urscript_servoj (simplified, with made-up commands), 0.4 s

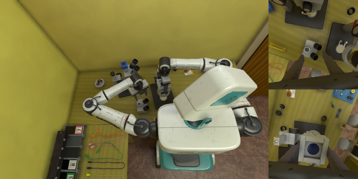R joints 96 -7 -86 79 -85 94 166, 397 114 249, 1 1 -100, -98 -18 -1, 83. L joints 97 71 -98 130 -89 87 -91, 342 280 189, 0 0 -100, 50 -87 0, 68. Torso joints 375. Base. Camera -135 156 1240, 45 15 -88, 2 -99 -16
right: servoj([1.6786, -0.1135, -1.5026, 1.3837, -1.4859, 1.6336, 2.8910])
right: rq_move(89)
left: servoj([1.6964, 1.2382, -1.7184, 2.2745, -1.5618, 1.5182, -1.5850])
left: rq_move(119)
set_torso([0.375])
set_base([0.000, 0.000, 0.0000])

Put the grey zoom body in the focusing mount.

right: servoj([1.6429, -0.1167, -1.5373, 1.3854, -1.5123, 1.6030, 2.8977])
right: rq_move(109)
left: servoj([1.6963, 1.2389, -1.7189, 2.2756, -1.5627, 1.5177, -1.5836])
set_base([0.000, 0.000, -0.0005])
